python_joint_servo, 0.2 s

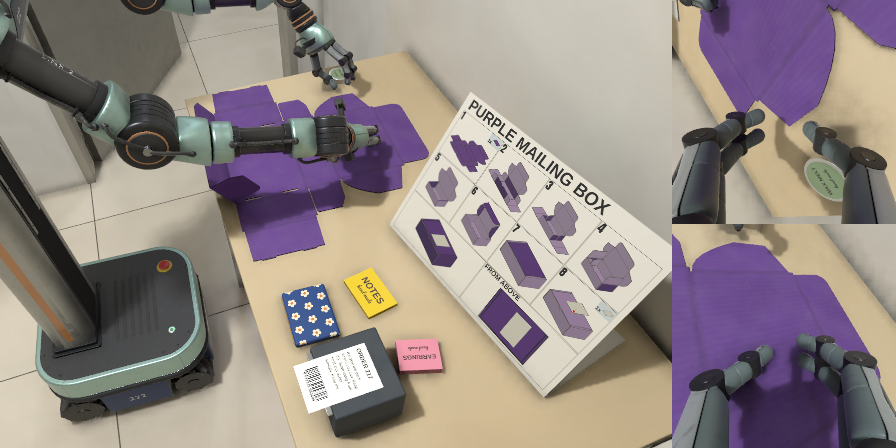R joints 35 3 46 49 -57 -9, 699 -124 825, 47 60 -65, 88 -31 35, 24, tips 0 -20 145, 12 21 147, -12 21 147. L joints 42 -5 44 26 -60 -54, 718 83 846, 41 -46 -79, -53 59 -61, 39, tips 0 28 146, 12 -28 147, -12 -28 147. Torso joints 752. Base. Camera 384 -1003 1623, 18 62 -76, 96 -29 -1
right.servo_j([0.613, 0.047, 0.806, 0.859, -0.997, -0.157])
right.gripper.move(0.024)
right.move_thumb(0.000, -0.020, 0.145)
right.move_index(0.012, 0.021, 0.147)
right.move_middle(-0.012, 0.021, 0.147)
left.servo_j([0.737, -0.083, 0.761, 0.459, -1.054, -0.938])
left.gripper.move(0.039)
left.move_thumb(0.000, 0.028, 0.146)
left.move_index(0.012, -0.028, 0.147)
left.move_middle(-0.012, -0.028, 0.147)
torso.move(0.752)
base.move(0.000, 0.000, 0.000)

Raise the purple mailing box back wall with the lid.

right.servo_j([0.637, 0.046, 0.727, 0.875, -0.962, -0.201])
right.gripper.move(0.026)
right.move_thumb(0.000, -0.022, 0.146)
left.servo_j([0.773, -0.082, 0.654, 0.478, -0.991, -0.973])
left.move_thumb(0.000, 0.029, 0.146)
